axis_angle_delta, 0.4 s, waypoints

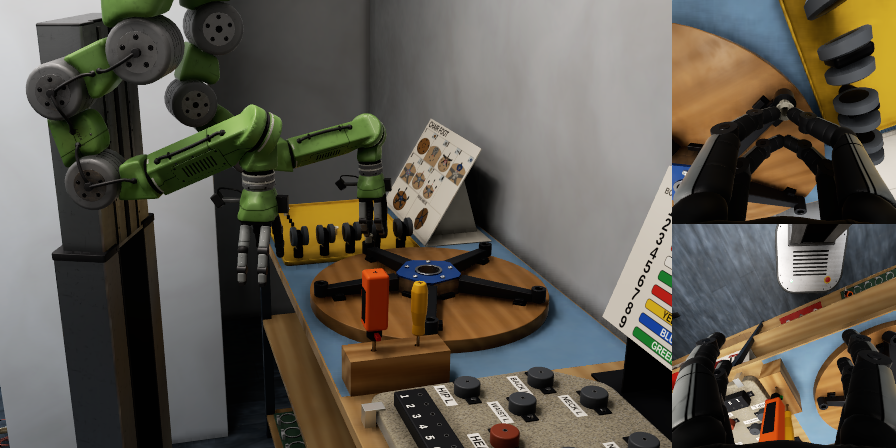R 266 -181 219, 0 0 -100, 0 100 0, 126, tips 18 -74 147, 18 74 147, -18 74 147, -18 -74 147. L 416 388 99, 7 1 -100, 9 100 2, 7, tips 18 11 146, 18 -12 146, -18 -5 145, -18 6 145. Base. Camera 629 -1594 782, -15 94 -32, 99 15 -1

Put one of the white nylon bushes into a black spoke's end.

right position: 0.0 0.0 0.0; rotation: 0.77 0.64 0.03 0.1
left position: 0.0 0.0 -0.6; gripper: 0.0; thumb: 0.0 -1.1 -0.5; index: 0.0 1.6 -0.8; middle: 0.0 1.6 -0.9; ring: 0.0 -1.6 -0.9
base: 0.0 0.0 0.0
